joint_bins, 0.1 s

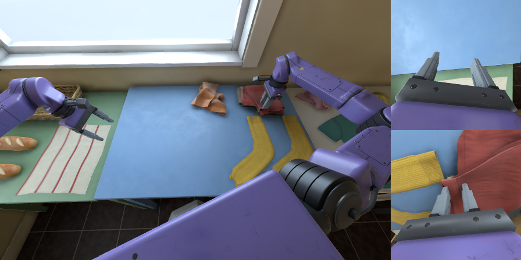R joints 135 92 39 95 57 102 -96, 429 -546 897, 0 0 -100, 93 -37 0, 29. L joints 102 46 74 86 96 92 -124, 537 169 962, -15 -39 -91, -77 62 -14, 70. Torso joints 731. Base. Head -24 57. Camera 114 -29 1433, 49 -22 -84, -41 -91 0

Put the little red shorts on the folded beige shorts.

128 127 128 131 128 130 130 97 128 128 128 128 128 128 128 191 128 128 128 128 128 128
